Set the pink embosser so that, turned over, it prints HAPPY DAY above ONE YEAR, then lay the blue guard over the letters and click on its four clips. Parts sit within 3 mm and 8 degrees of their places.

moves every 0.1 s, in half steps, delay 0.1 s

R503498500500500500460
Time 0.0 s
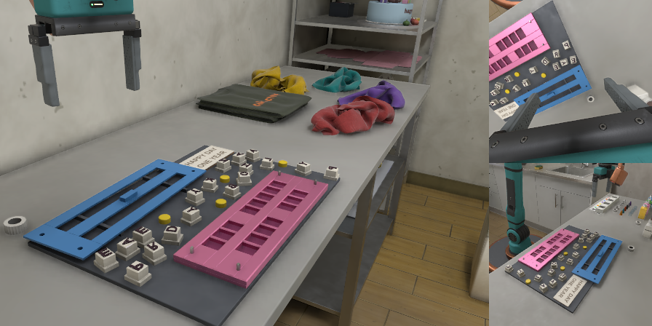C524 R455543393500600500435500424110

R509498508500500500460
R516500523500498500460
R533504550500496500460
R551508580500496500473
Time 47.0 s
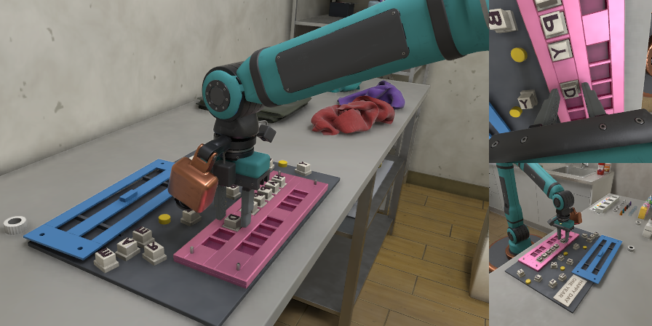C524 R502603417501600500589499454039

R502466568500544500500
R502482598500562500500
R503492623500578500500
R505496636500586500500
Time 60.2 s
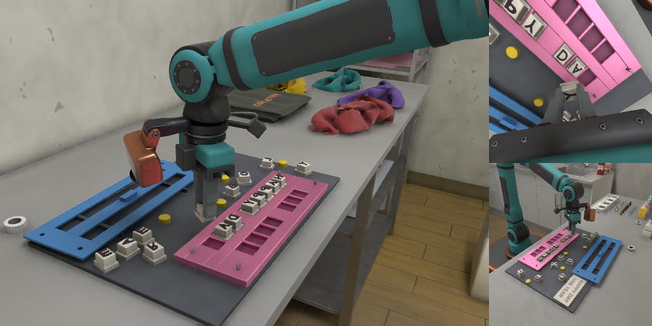C524 R491596409500600501557500418022

R519516465500430500500
R512520478500454500500
R508514488
hold
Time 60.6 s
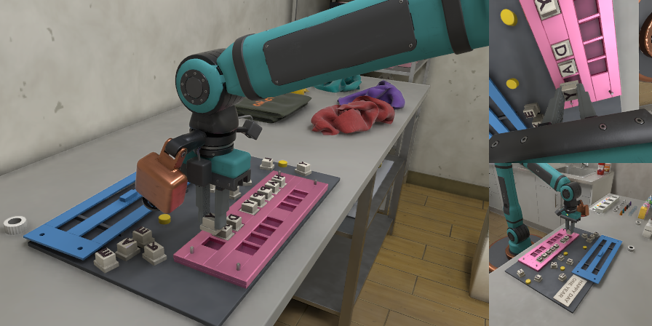C524 R494598403500600500587500450022

hold
hold
hold
R501512499
R501526499
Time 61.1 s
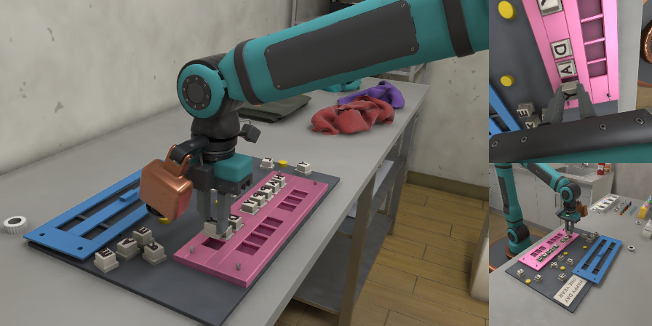C524 R494599403500600500589500454022

R501534499
R501530499
R503522500
R503514500
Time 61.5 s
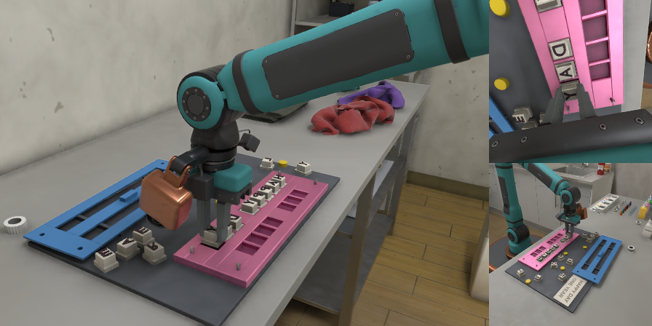C524 R494603403500600500589500453022

hold
hold
R501498499
hold
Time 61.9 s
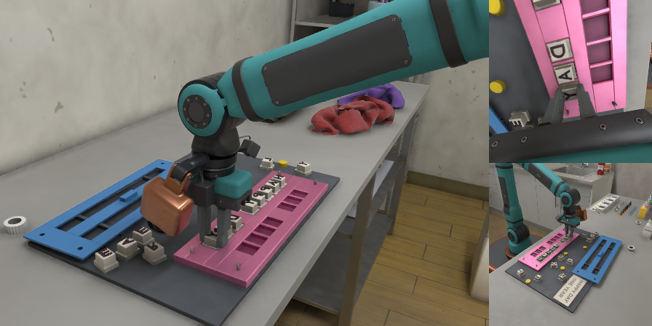C524 R494605403500600500588500453022

hold
R501498499500498500510
hold
hold
hold
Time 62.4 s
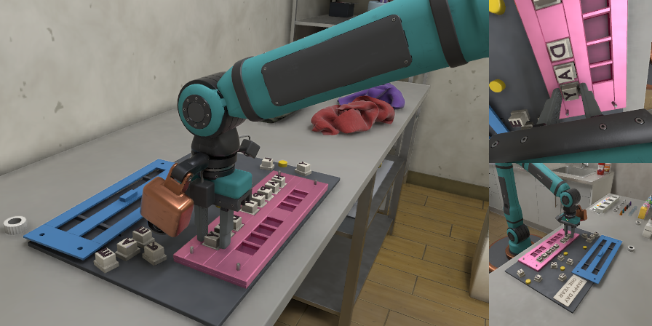C524 R494605402500600500589500454032

R501486499
R501466499
R503450508500498500500
R506446522500494500500
R512458549500486500500
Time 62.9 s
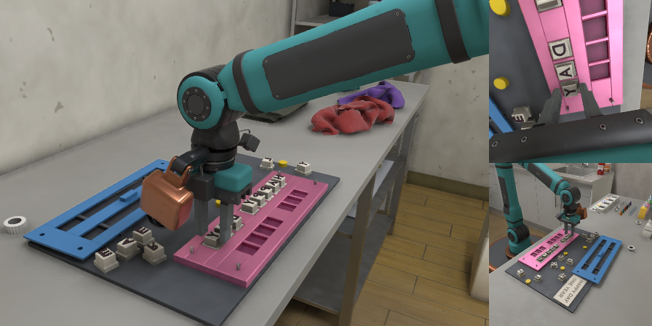C524 R494602403500600500589500454032

R517474581500476500500
R522488611500468500500
R526496631500464500500
R529498639500460500500
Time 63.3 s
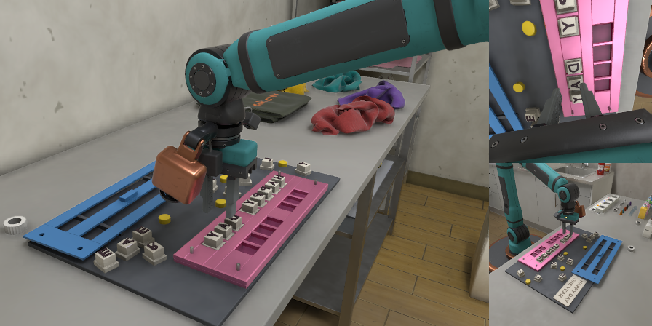C524 R496596414500600500594500465032

R530498643500458500500
R530498643501458499500
R531498646503458500500
R530502643503458500500
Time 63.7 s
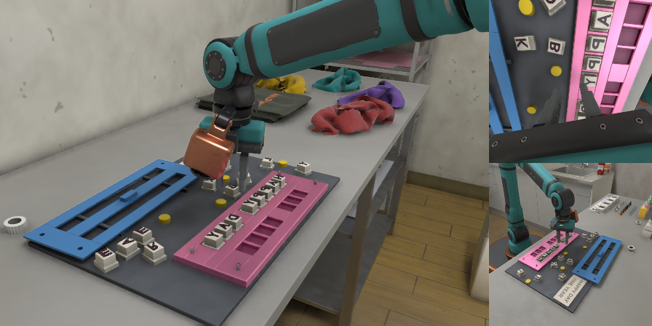C524 R501596436500600499599500487032

R529508639503460500500
R525516619501466499500
R519524591501474499500
R513522559501482499500
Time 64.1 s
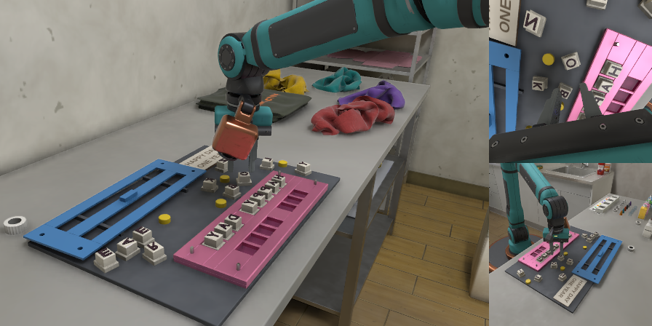C524 R505597459500600499600500509032

R507514531
hold
hold
hold
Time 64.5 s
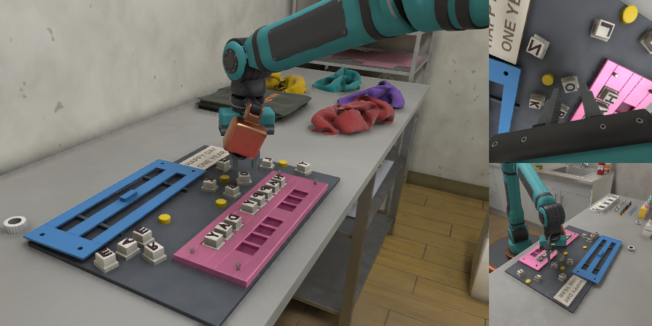C524 R507601467500600500599500517032

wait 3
R500498497
hold
hold
R500514497
R500528497500498500500
R500536497
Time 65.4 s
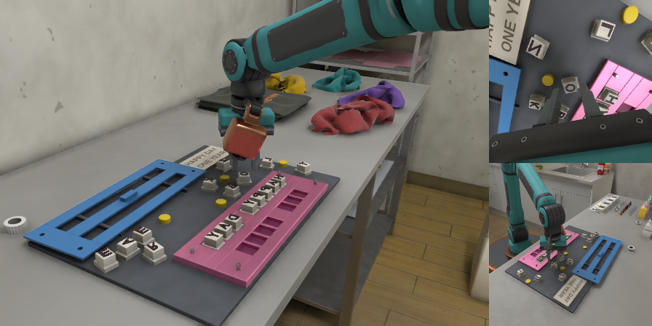C524 R506601467500600500599500517032

R500530497
hold
hold
R501502499
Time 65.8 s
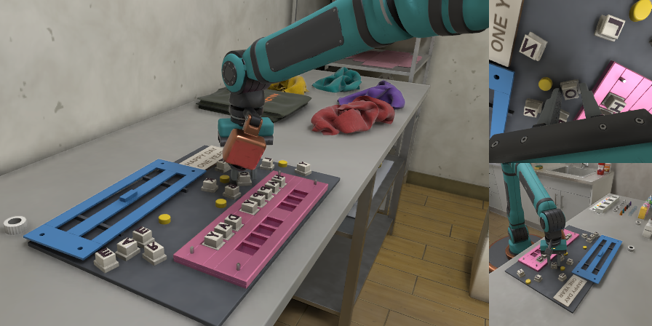C524 R506607466500600500598500518032

hold
hold
hold
R500496497501500501468
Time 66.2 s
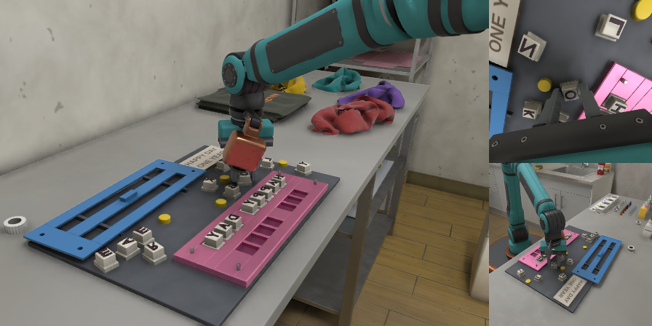C524 R506607466500600500598500518032

hold
hold
R501498499500500500500
R501486499
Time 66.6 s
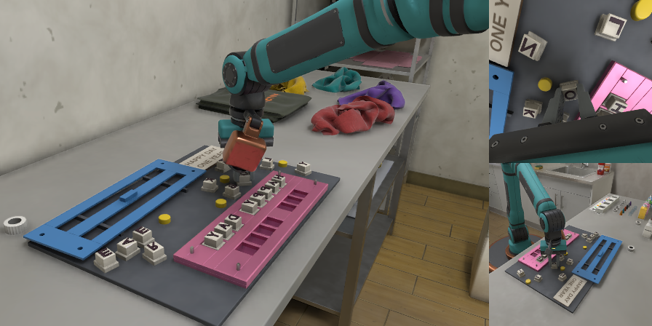C524 R506607466500600500598500518022

R501466499
R508446494500506500500
R524436486500514500500
R550442470500532500500
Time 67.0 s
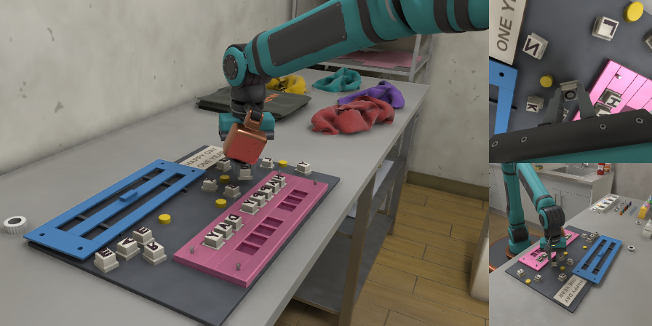C524 R507602466500600500599500516022

R583458452500554500500
R608478437500570500500
R621492429500580500500
R611504434500574500500
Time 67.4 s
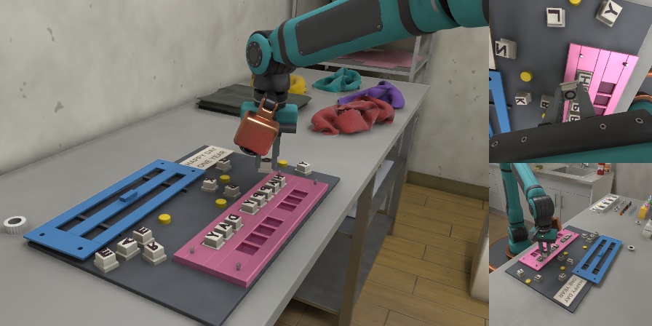C524 R520596459500600500599500487022

R589516446500560500500
R558520464499540499500
R532514480
hold
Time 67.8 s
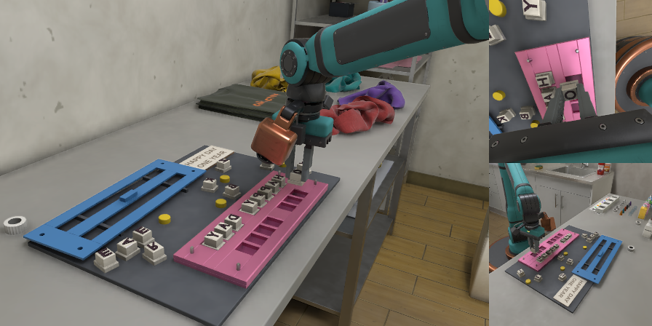C524 R534598451500600500590500456022

hold
hold
hold
R501512499
R503528497
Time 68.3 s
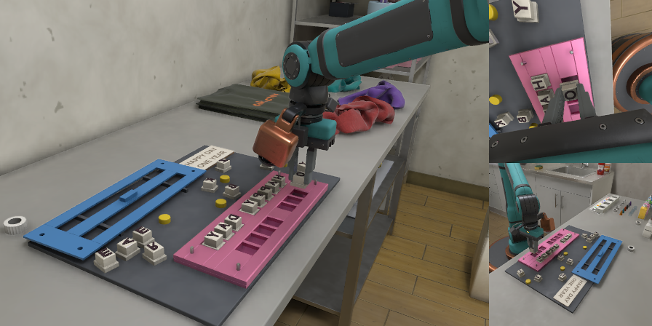C524 R535599450500600500589500454022

R501534496
R500530497
R500520497
R501514499501502501500
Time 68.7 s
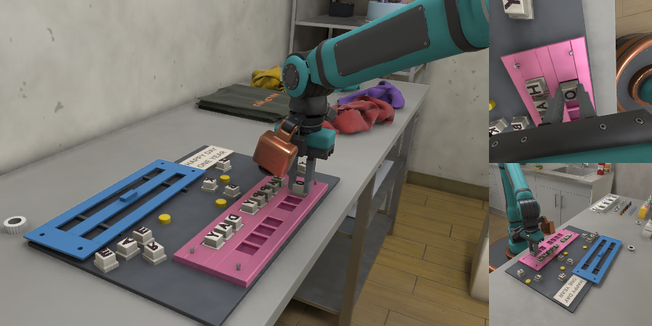C524 R535604450500600500589500454022

hold
hold
hold
R501498499500500500517
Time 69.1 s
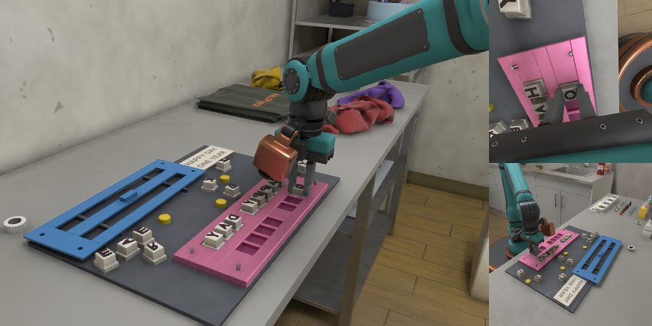C524 R535606450500600500588500453022

hold
hold
hold
R500494497
R500476497
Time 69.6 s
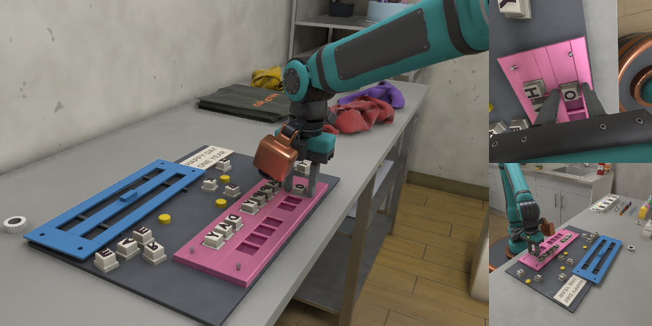C524 R535606450500600500588500453039

R499456499500502500500
R492446506500512500500
R479450516500526500500
R457466534500550500500
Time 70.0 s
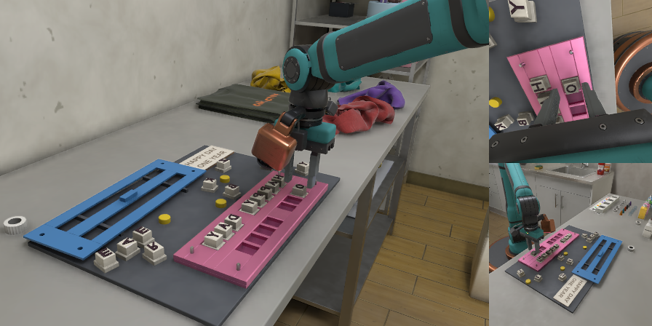C524 R534599451500600500587500450039

R438482552500572500500
R424492563500590500500
R416496569500600500500
R412498574500606500500
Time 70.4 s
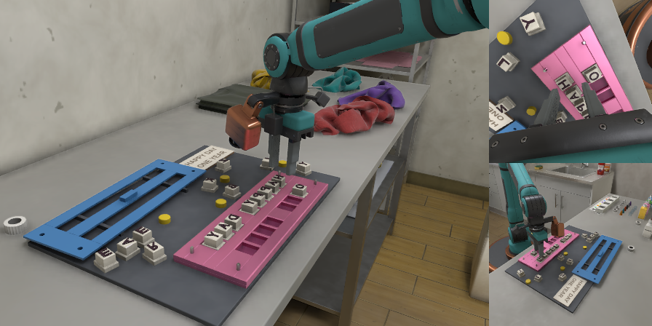C524 R524597459500600500561500420039

R409498574500608500500
R409500574500608500500
R409500574501608501500
R412504571501604501500
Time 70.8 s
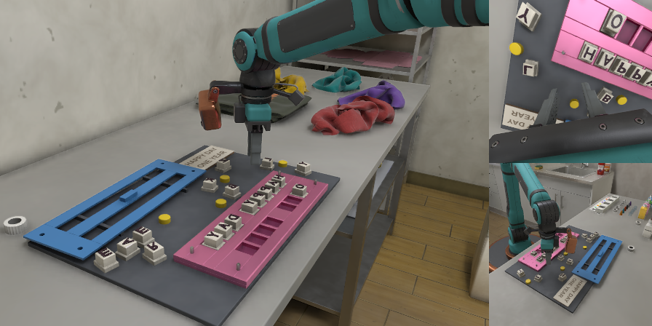C524 R509596471501600499504499400039

R419510566501598501500
R434518553501580501500
R453524538503558500500
R472518521503534500500
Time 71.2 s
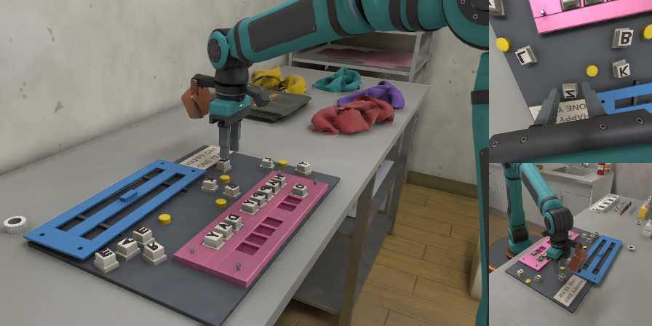C524 R497599482500600499454499411039

hold
R496500502500506500500
hold
hold
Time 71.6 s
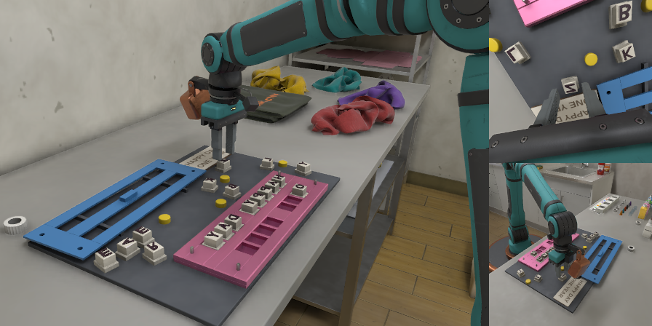C524 R494601484500600500444500417039

hold
R500514500
R500530500
R500536500
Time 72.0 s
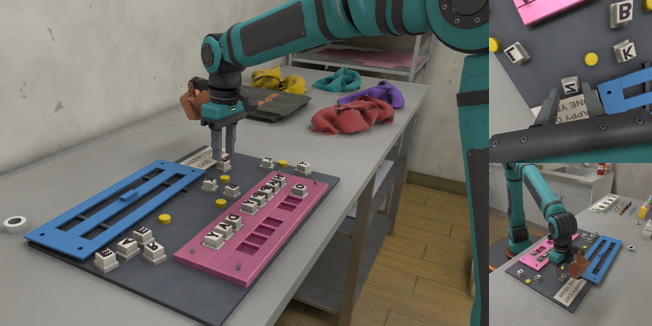C524 R494602484500600500444500417039

R500530497
R500516497
hold
hold
